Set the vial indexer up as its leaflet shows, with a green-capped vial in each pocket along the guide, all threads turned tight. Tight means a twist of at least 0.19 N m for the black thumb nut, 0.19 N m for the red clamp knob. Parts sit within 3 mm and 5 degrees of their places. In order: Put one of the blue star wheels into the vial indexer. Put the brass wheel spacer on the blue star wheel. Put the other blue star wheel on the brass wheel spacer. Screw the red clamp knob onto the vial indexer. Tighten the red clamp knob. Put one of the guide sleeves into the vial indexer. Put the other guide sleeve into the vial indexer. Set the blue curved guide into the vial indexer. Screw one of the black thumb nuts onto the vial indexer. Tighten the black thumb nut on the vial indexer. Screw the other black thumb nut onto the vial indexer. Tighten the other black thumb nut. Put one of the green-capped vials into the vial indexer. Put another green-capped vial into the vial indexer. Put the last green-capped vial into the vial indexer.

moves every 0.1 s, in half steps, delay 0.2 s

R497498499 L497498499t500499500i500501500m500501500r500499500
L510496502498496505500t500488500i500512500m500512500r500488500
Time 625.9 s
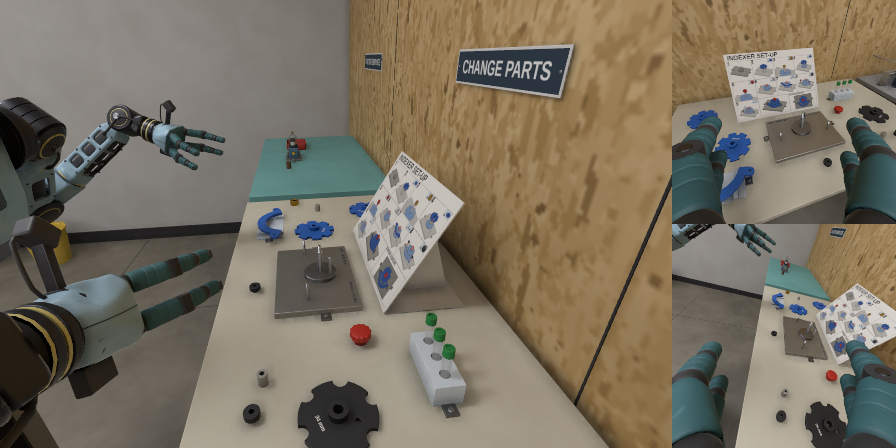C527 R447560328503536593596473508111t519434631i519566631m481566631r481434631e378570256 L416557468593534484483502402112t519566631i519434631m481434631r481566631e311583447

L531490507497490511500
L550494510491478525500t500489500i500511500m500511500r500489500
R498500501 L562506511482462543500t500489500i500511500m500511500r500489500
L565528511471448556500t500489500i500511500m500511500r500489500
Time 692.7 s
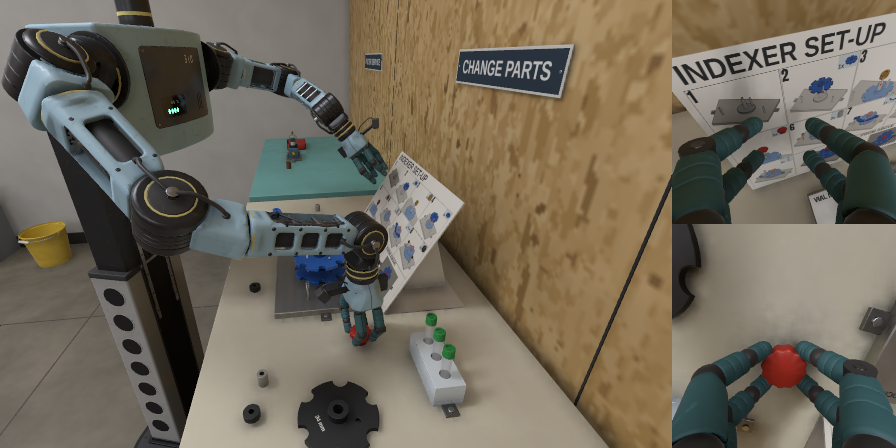C527 R510628383500600500462500593021t519481631i519519631m481520631r481480631e442550356 L528577485564576489483500401039t519527631i519472631m481473631r481528631e456520556

R497450499i500489497
R497448499i500489496m500488496
R497462499t500508497i500487495m500486495r500514495
Rt500509497i500485495m500485495r500516494
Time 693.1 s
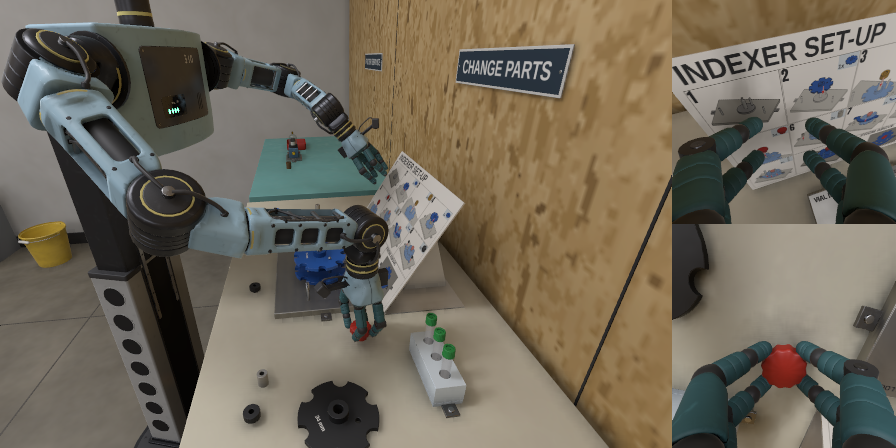C527 R510623383500600500462500593021t519482631i519519631m481520631r481480631e441549354 L528577485564576489483500401039t519527631i519472631m481473631r481528631e456520556

hold
hold
hold
hold
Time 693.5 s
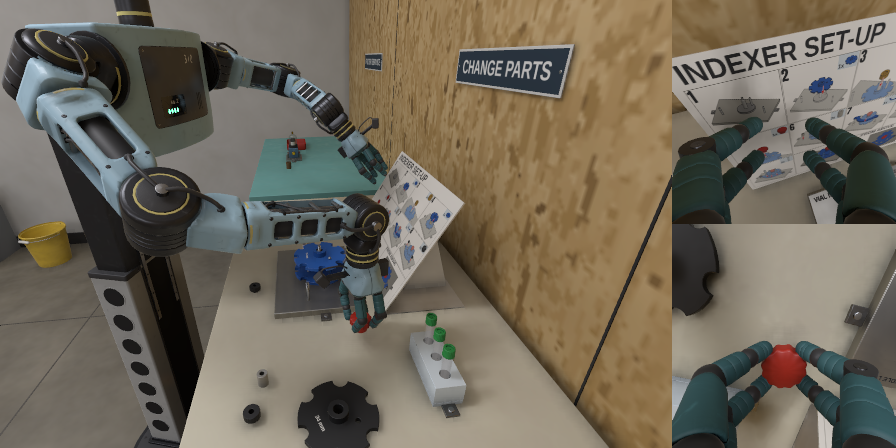C527 R510619383500600500462500593020t519482630i519518631m481519631r481481631e441548353 L528577485564576489483500401039t519527631i519472631m481473631r481528631e456520556

R494474510500492500500
R486452525500478500500e506484486
R473436557500448500500
R460438587500416500500 L497498499
R452444611500390500500
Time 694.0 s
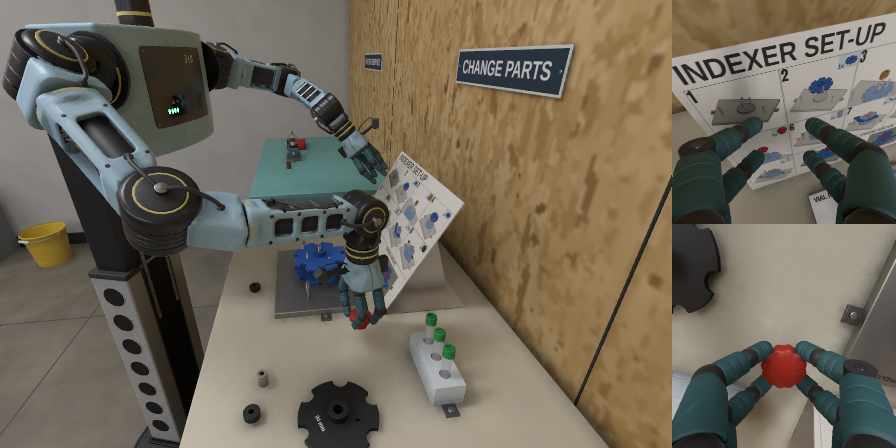C527 R510616384500600500459500591020t519482630i519518631m481519631r481481631e441547352 L528577485564576489483500401039t519527631i519472631m481473631r481528631e456520556

R445452624501374502500
R444456626501368502500
R443458629501364502500
R442458627500364500500
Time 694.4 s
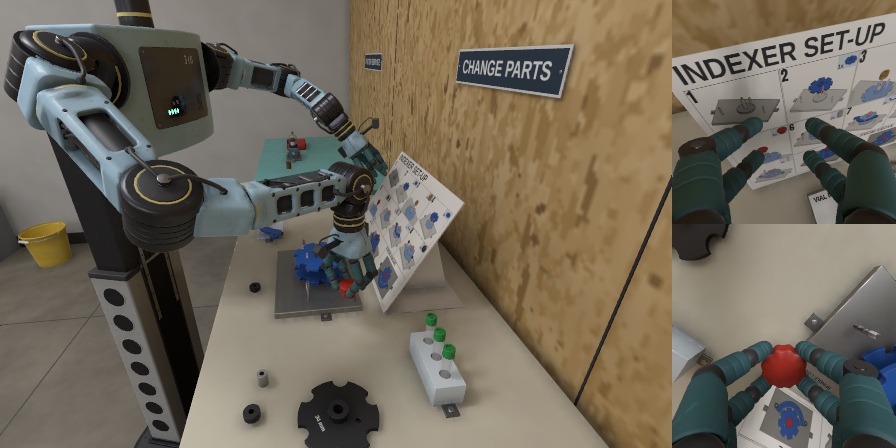C527 R504607398501600500421501562020t519482630i519518631m481519631r481481631e443545352 L528577485564576489483500401039t519527631i519472631m481473631r481528631e456520556

R442458627500366500500
R443458629500370500500
R446462625501382502500
R454484603501410502500
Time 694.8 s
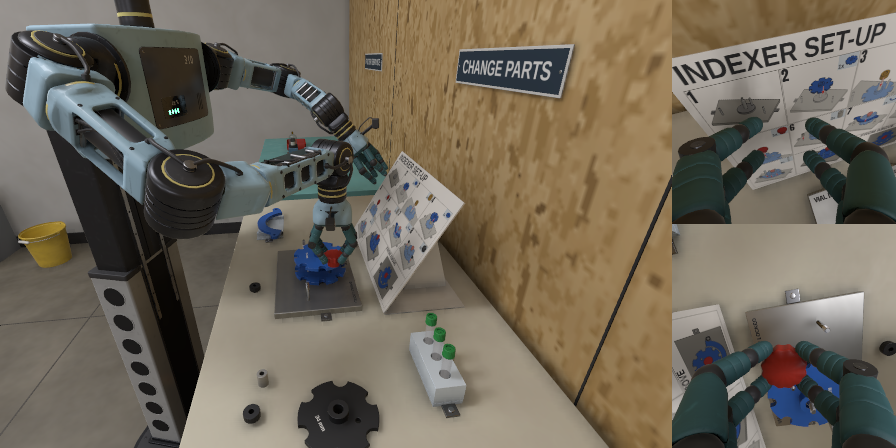C527 R496601418500600500400500494020t519482630i519518631m481519631r481481631e448543358 L528577485564576489483500401039t519527631i519472631m481473631r481528631e456520556

R466506572503442501500
R478516541503470501500
hold
hold
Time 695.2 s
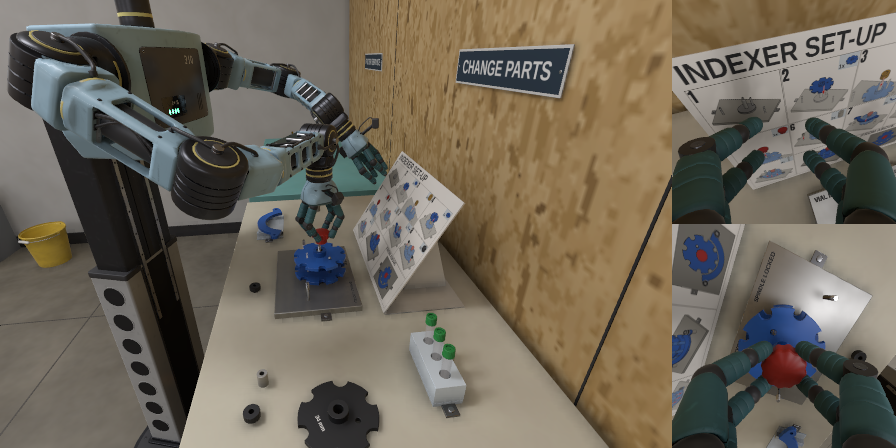C527 R489598435500600499417499444020t519482630i519518631m481519631r481481631e453541367 L528577486564576489483500401039t519527631i519472631m481473631r481528631e456520556

hold
hold
L497498499
hold
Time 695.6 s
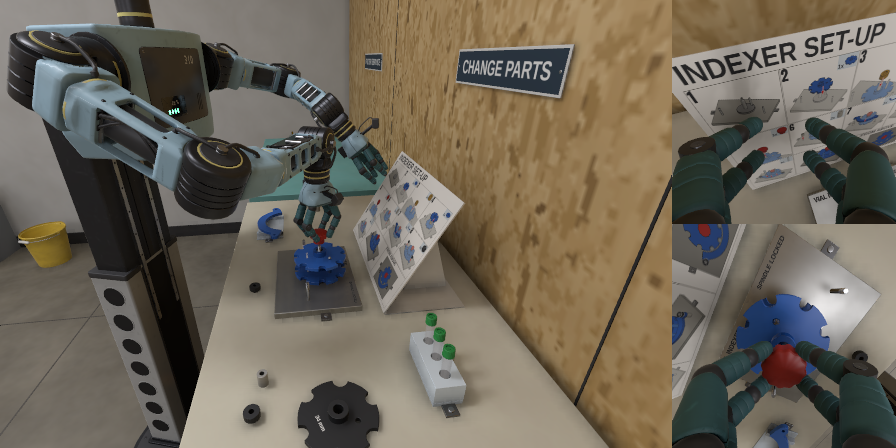C527 R488600438500600500420500440020t519482630i519518631m481519631r481481631e453542369 L528577485564576489483500401039t519527631i519472631m481473631r481528631e456520556

R497502499499500498500
R499506498
R499510498
R499512498
R497514499
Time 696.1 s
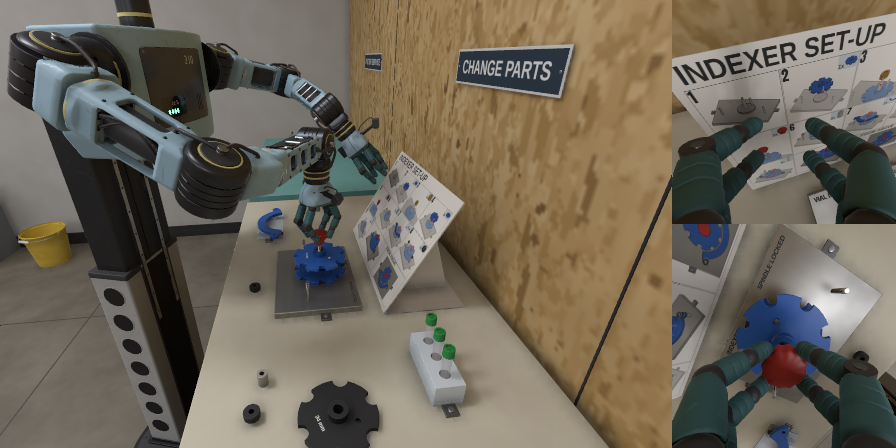C527 R488600438500600500420500440020t519482630i519518631m481519631r481481631e453542369 L528577485564576489483500401039t519527631i519472631m481473631r481528631e456520556

R497514499
R496516497
R496514497
R498510496
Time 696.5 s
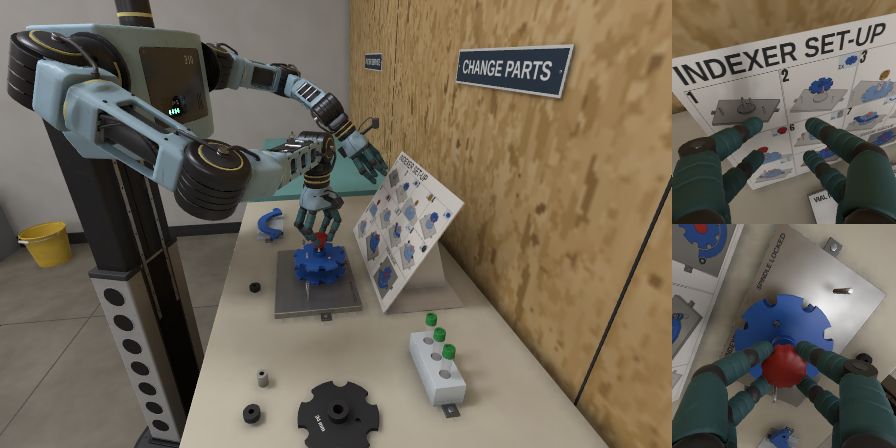C527 R488603438500600500420500440020t519482630i519518631m481519631r481481631e453543370 L528577485564576489483500401039t519527631i519472631m481473631r481528631e456520556

hold
hold
Rt499508497i501485494m501485494r501516493
R499502498i501485494m501485494r501516493
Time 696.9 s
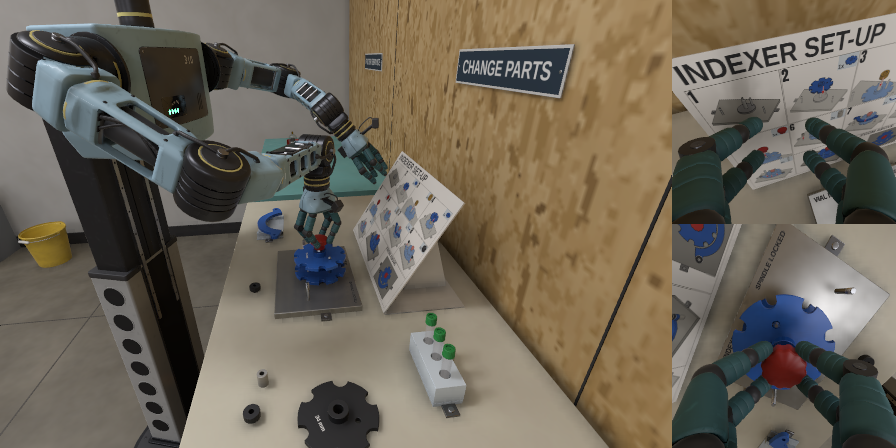C527 R488604438500600500420500440020t519482630i519518631m481519631r481481631e453543370 L528577485564576489483500401039t519527631i519472631m481473631r481528631e456520556

Ri501485495m501485495r501516494
R499502498499504498500t499510497i501483493m501482494r501519493
R499502498499528498500t499512496i501480491m501480492r501521491
R496502497499558498500i501479491m501479492r501522491
R496502497500596500500i501480491m501479491r501522491
R496502497500624500500i501480491m501479491r501522491
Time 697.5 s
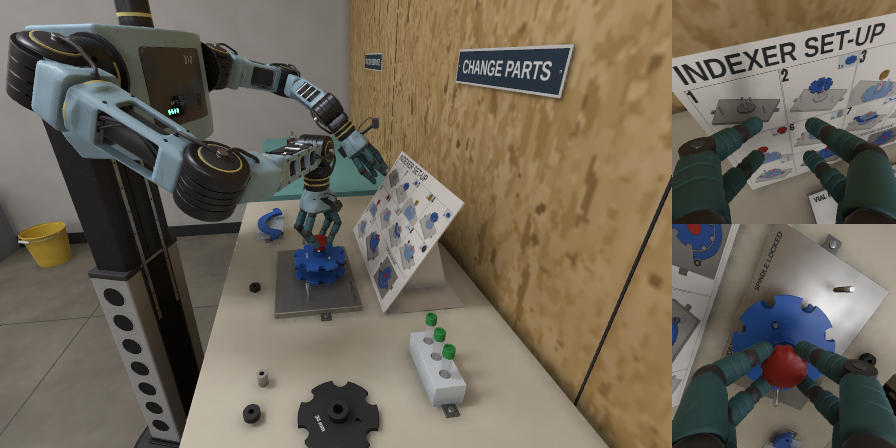C527 R488604438501600499417500445019t519482630i519518630m481519631r481481630e453543370 L528577485564576489483500401039t519527631i519472631m481473631r481528631e456520556

R496502497500642500500
R496502497500650500500
R496502497500652500500
R496502497500654500500
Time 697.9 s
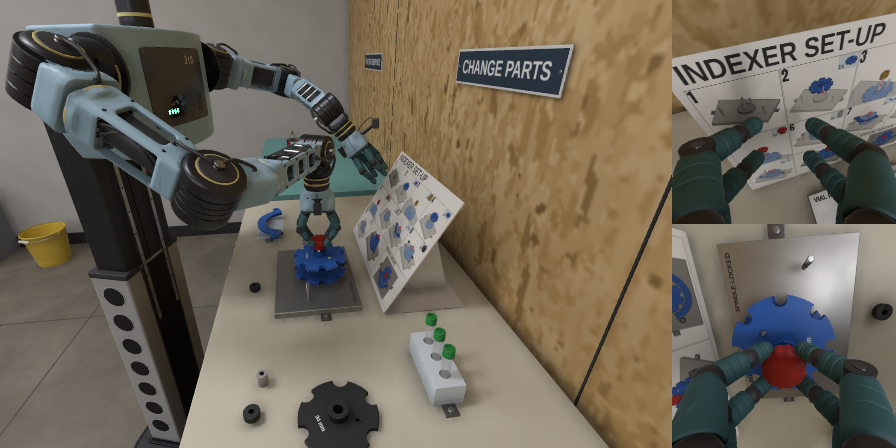C527 R488604438500600499401500513019t519482630i519518630m481519630r481481630e450548371 L528577485564576489483500401039t519527631i519472631m481473631r481528631e456520556

R497502499500654500500
R497502499500656500500
R497502499500656500500
R497502499500656500500
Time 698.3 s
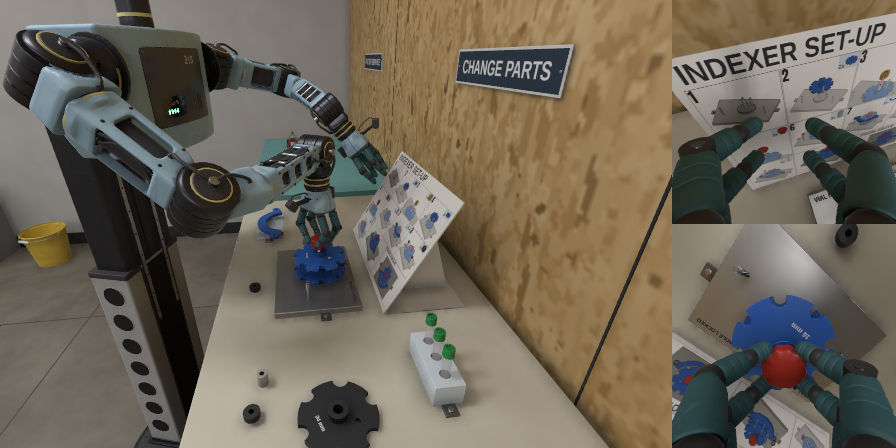C527 R488604438500600500433500574019t519482630i519518630m481519630r481481630e447552373 L528577485564576489483500401039t519527631i519472631m481473631r481528631e456520556

R497502499498654501500
R497502499500654500500
R497502499500656500500
R497502499500656500500
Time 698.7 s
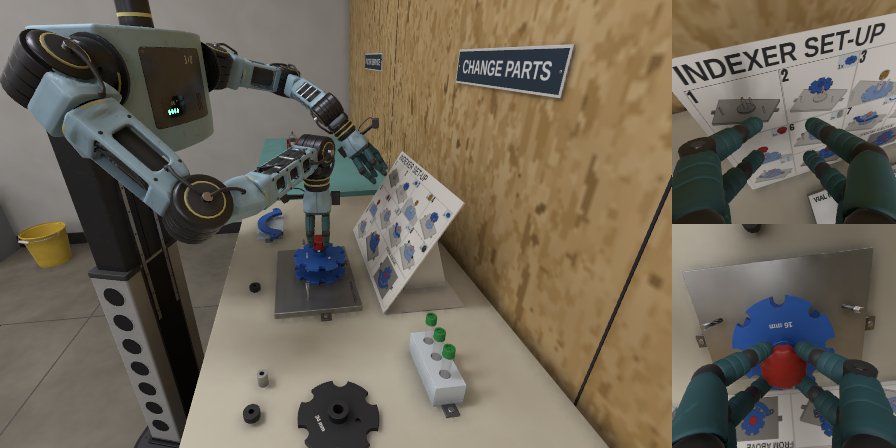C527 R488604438500600500517500598019t519482630i519518630m481519630r481481630e441559378 L528577485564576489483500401039t519527631i519472631m481473631r481528631e456520556

R497502499500656500500
R497502499500654500500
R497502499500654500500
R497502499500654500500
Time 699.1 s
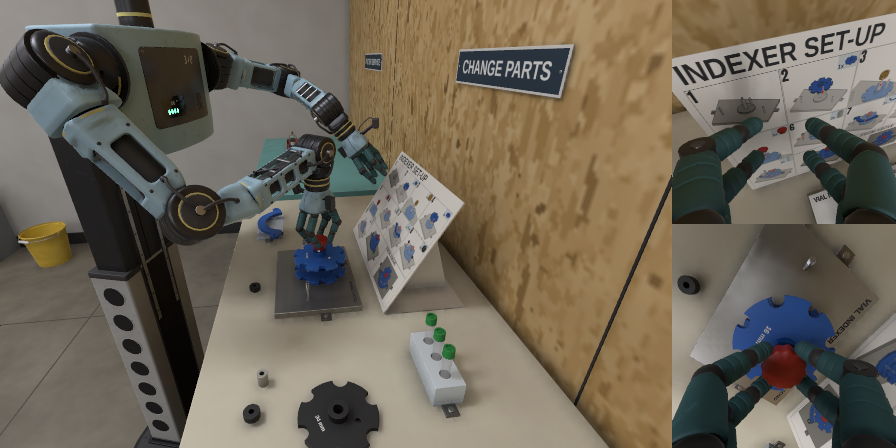C527 R488604438500600500583500555019t519482630i519518630m481519630r481481630e436564383 L528577485564576489483500401039t519527631i519472631m481473631r481528631e456520556

R497502499500656500500
R497502499500656500500
R497502499500656500500e474510536
R497504499500656500500e487504518
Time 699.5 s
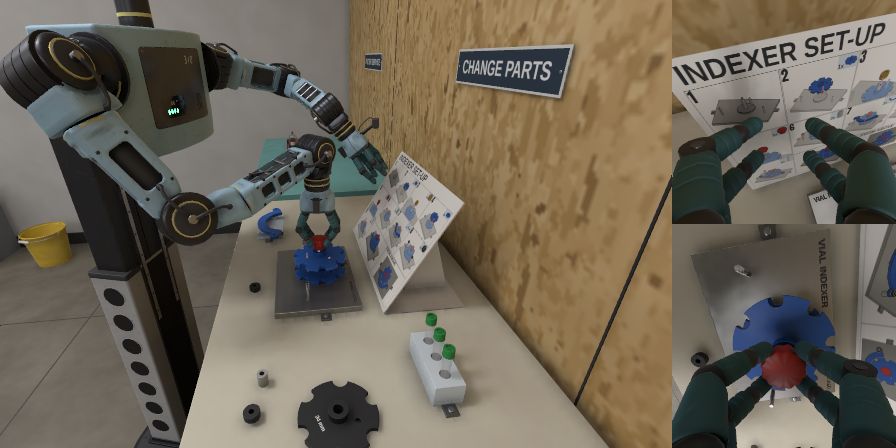C527 R488604438500600501599500488019t519482630i519518630m481519630r481481630e431567389 L528577485564576489483500401039t519527631i519472631m481473631r481528631e456520556

R499504498500656500500e497500504
R499502498500654500500e498500501
R498502496500654500500e500500500
R496502497500654500500e502500499
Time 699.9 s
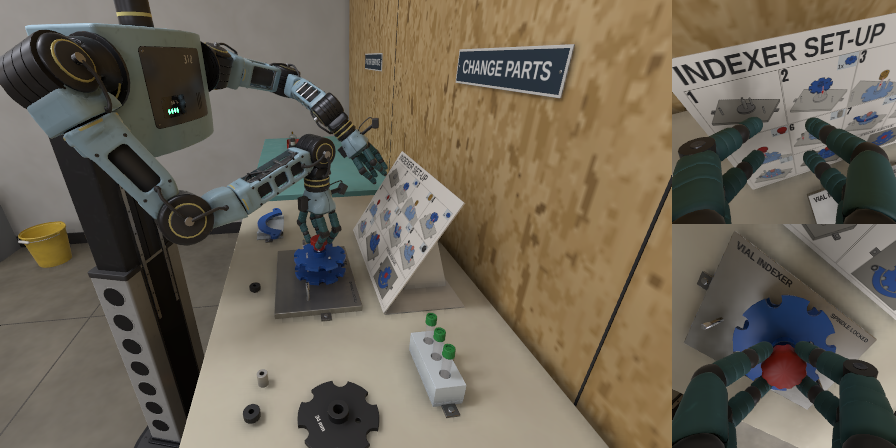C527 R488604438500600501559500419019t519482630i519518630m481519630r481481630e428568393 L528577485564576489483500401039t519527631i519472631m481473631r481528631e456520556

R496504497500654500500e499500503
R496504497500650500500e501500502
R497502499500634500500e501500502
R497502499500610500500e502500504
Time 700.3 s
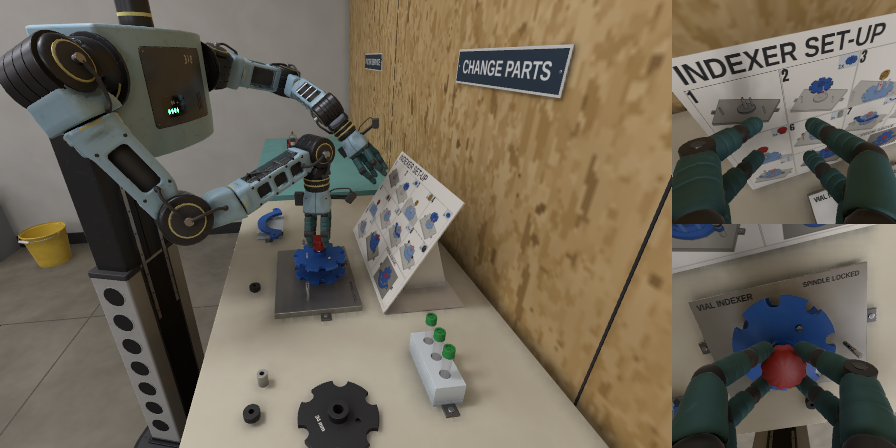C527 R488604438501600500483500401019t519482630i519518630m481519630r481481630e428568393 L528577485564576489483500401039t519527631i519472631m481473631r481528631e456520556

R497502499500574500500
hold
hold
hold
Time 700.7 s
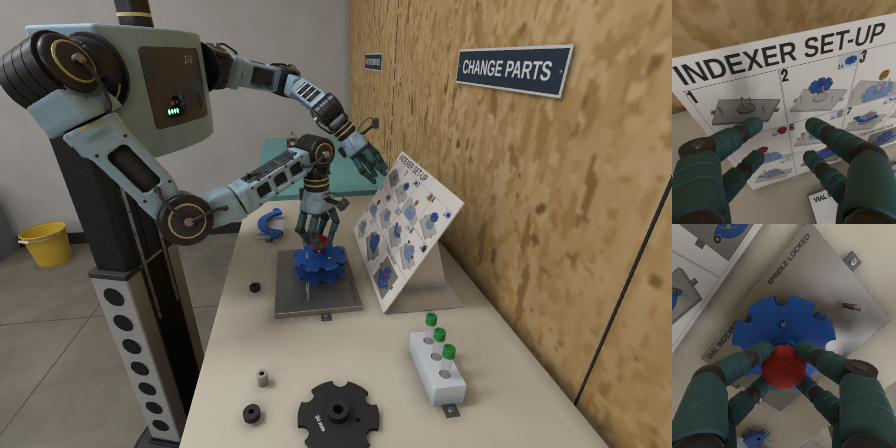C527 R488604438501600500434501425019t519482630i519518630m481519630r481481630e428568393 L528577485564576489483500401039t519527631i519472631m481473631r481528631e456520556

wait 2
Rt500509497i501485494m501484495r501517494
Rt500503499i500495498m500495498r500506498
Rt500499500i500501500m500501500r500499500
Rt500497500i500503500m500503500r500497500
Rt500495500i500504500m500504500r500495500
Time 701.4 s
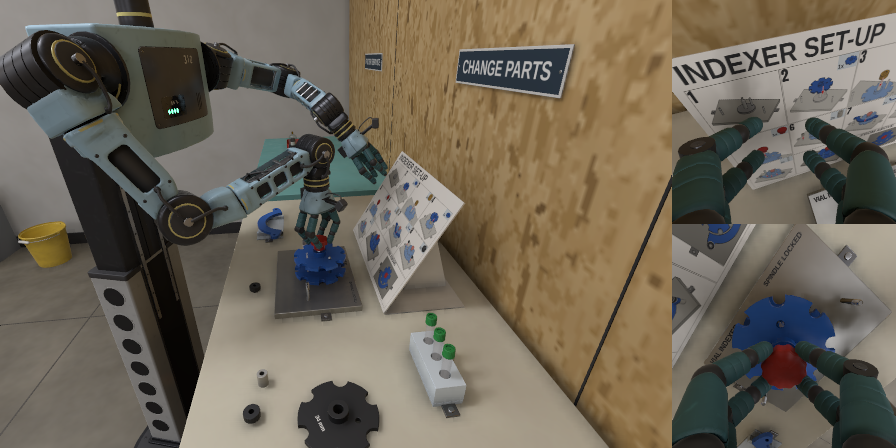C527 R488604438501600500430501428021t519482630i519519630m481520630r481480631e428568393 L528577485564576489483500401039t519527631i519472631m481473631r481528631e456520556

Rt500493500i500507500m500506500r500493500
Rt499492500i500507500m500507500r500493500
Rt500496501i500505501m500504501r500497501
R498500496500496500500i500502501m500501501
R498500496500472500500
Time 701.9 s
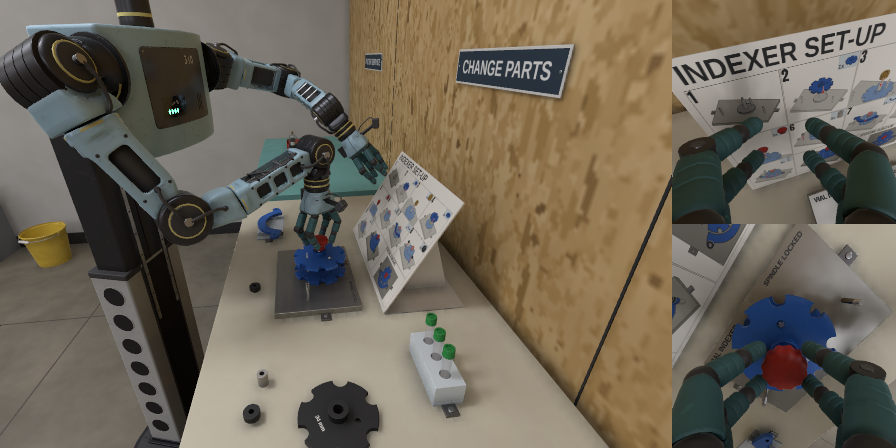C527 R488605438501600500430501428036t519474630i519526631m481527631r481473631e427568393 L528577485564576489483500401039t519527631i519472631m481473631r481528631e456520556

R498500496500442500500m500499500
R497498499500408500500
R499498498500380500500e534482457
R499498498500364500500
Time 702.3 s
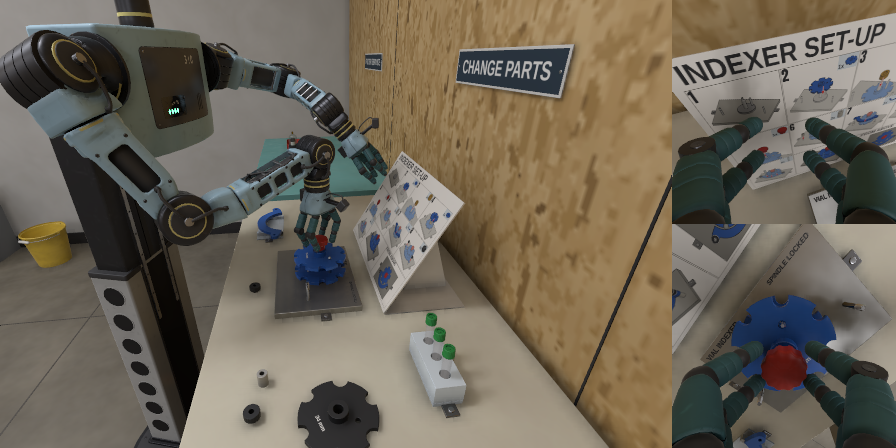C527 R488605438501600500438500421037t519473631i519527631m481527631r481473632e428568392 L528577485564576489483500401039t519527631i519472631m481473631r481528631e456520556

R498498496500356500500
R498498496500352500500
R496498497501350502500e540470456
R496498497501350502500
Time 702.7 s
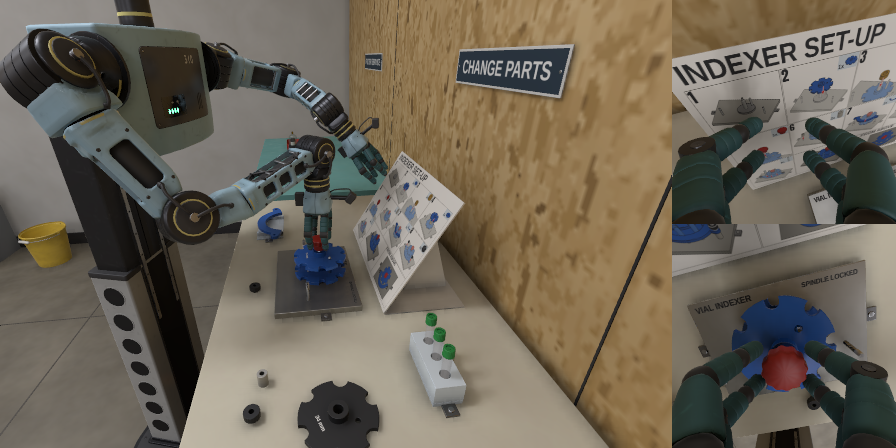C527 R488604438501600499510499400037t519473631i519527631m481527631r481473632e434564384 L528577485564576489483500401039t519527631i519472631m481473631r481528631e456520556

R498500496499350503500
R498498496501350502500
R499498498500350500500
R498498496500350500500
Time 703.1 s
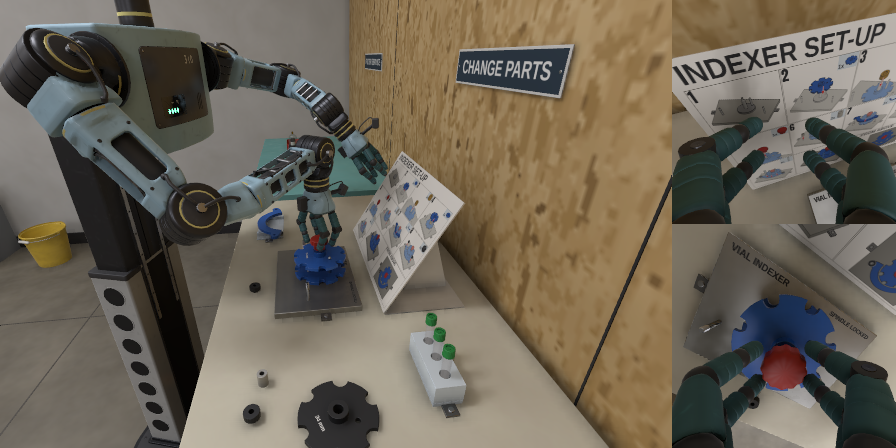C527 R488605438501600499571499430037t519473631i519527631m481527631r481473632e439561380 L528577485564576489483500401039t519527631i519472631m481473631r481528631e456520556

R499498498501350502500e534462473
R498498496501350502500
R499498498501350502500
R497498499501350502500
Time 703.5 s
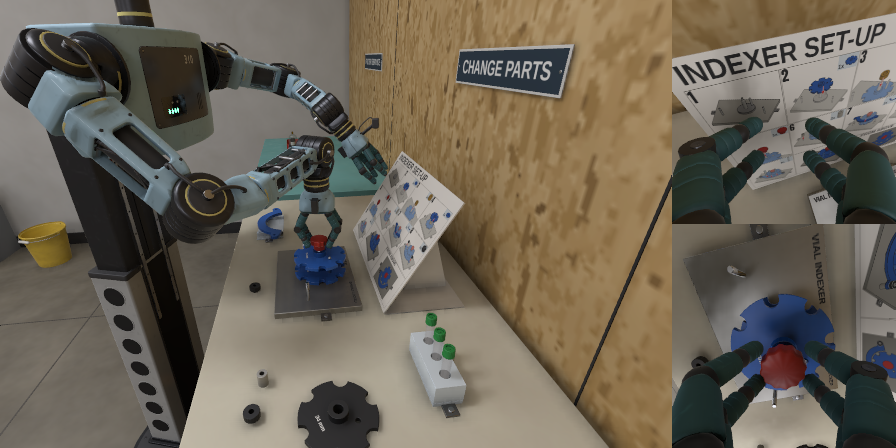C527 R488604438501600499600499502037t519473631i519527631m481527631r481473632e444556375 L528577485564576489483500401039t519527631i519472631m481473631r481528631e456520556

R496498497500350500500
R496498497500350500500
R498498496500350500500
R499498498498350501500
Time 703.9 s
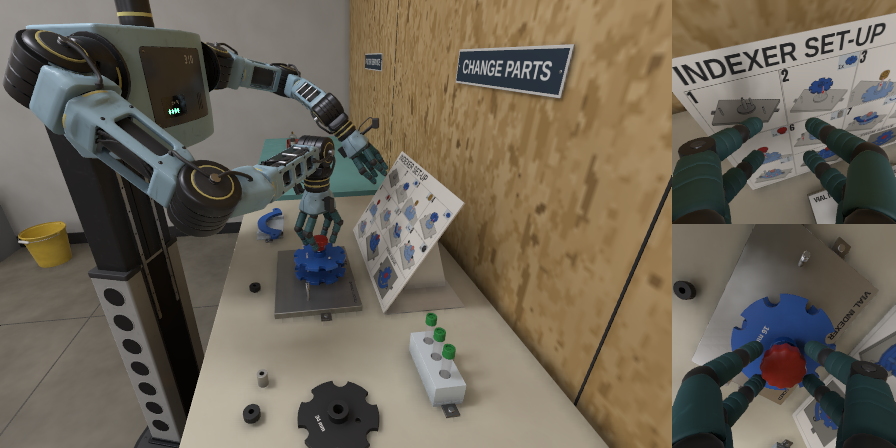C527 R488604438501600500561500579037t519473631i519527631m481527631r481473632e449549371 L528577485564576489483500401039t519527631i519472631m481473631r481528631e456520556

R499498498498350501500e526460493
R499498498498350501500
R499498498501350502500
R496498497501350502500
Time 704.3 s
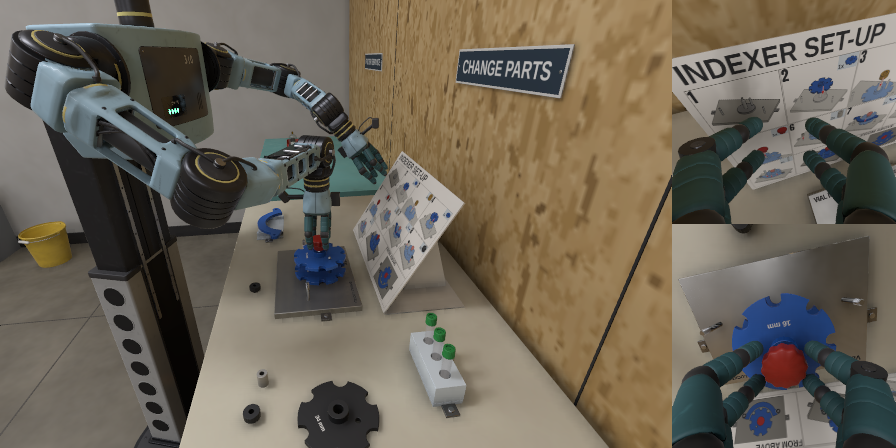C527 R488604438501600500486500599037t519473631i519527631m481527631r481473632e452544370 L528577485564576489483500401039t519527631i519472631m481473631r481528631e456520556

R496498497501350502500
R496498497500348500500
R497498499500348500500
R499498498500350500500
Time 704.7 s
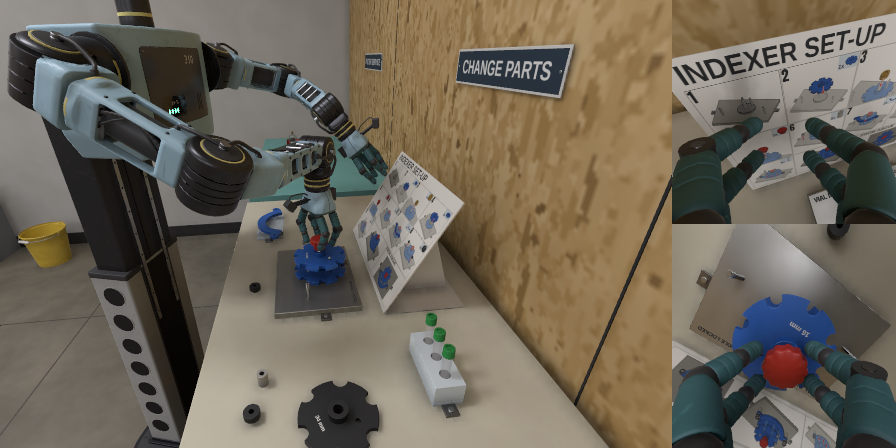C527 R488604438500600500426500567037t519473631i519527631m481527631r481473632e454540369 L528577485564576489483500401039t519527631i519472631m481473631r481528631e456520556

R497500499500350500500
R497498499500350500500
R497498499500354500500e512472501
R496498497500372500500
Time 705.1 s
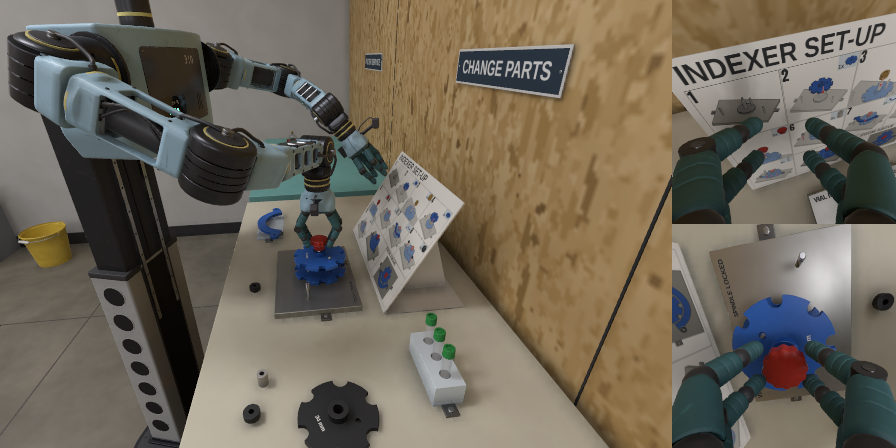C527 R488604438500600500401500484037t519473631i519527631m481527631r481473632e457535369 L528577485564576489483500401039t519527631i519472631m481473631r481528631e456520556

R499498498502394499500t500505500i500494500m500495500r500506500
R498498496500430500500
Rt500505500i500494500m500495500r500506500
R498498496500484500500t500505500i500494500m500495500r500506500
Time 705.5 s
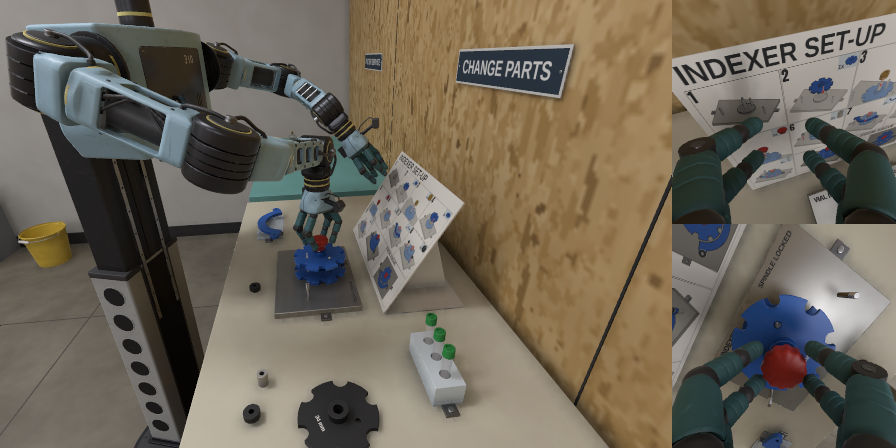C527 R488604438500600500429500430036t519474631i519526631m481526631r481474632e458533369 L528577485564576489483500401039t519527631i519472631m481473631r481528631e456520556

R497500499t500505500i500494500m500498500r500502500
Rt500505500i500494500m500500499r500501499
Rt500503499i500494498m500494499r500508498
Rt500508497i500486495m500485496r500516495
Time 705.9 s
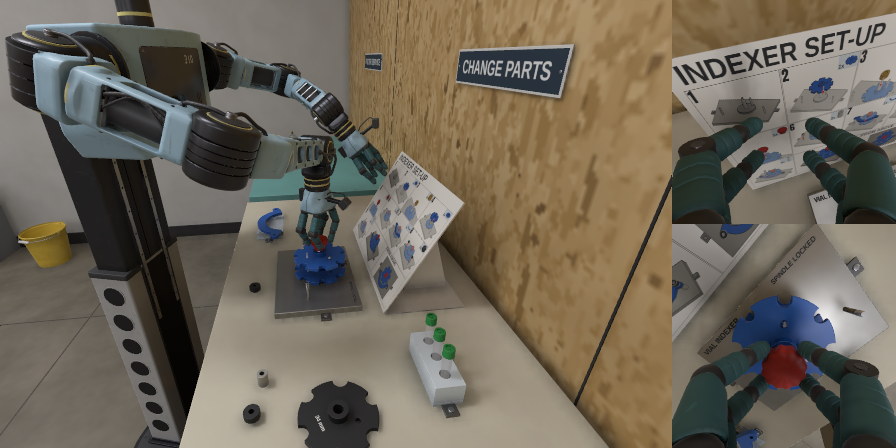C527 R488604438500600500441500419024t519480631i519520632m481522631r481478632e458532369 L528577485564576489483500401039t519527631i519472631m481473631r481528631e456520556

R496500497500506500500t500510496i500482493m500481494r500520493
R496500497500530500500i500483493
R497500499500560500500
R497500499500596500500
R497500499500624500500i500483493m500482493r500520492
